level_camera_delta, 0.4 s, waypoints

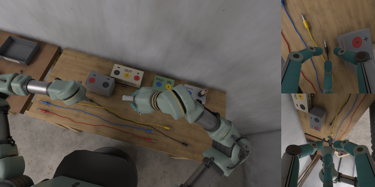R 28 557 203, -49 82 31, -50 3 -87, 27, tips 0 -22 146, 19 11 146, -19 11 146. L -235 747 294, -15 92 35, 8 -35 94, 28, tips 0 22 147, 19 -11 146, -19 -11 146. Base. Camera 898, 11 92 38, 99 -11 0

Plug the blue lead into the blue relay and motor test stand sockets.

R490571509467547480501i500500500m500500500 L467521492506448509501i500500500m500500500 B500500500
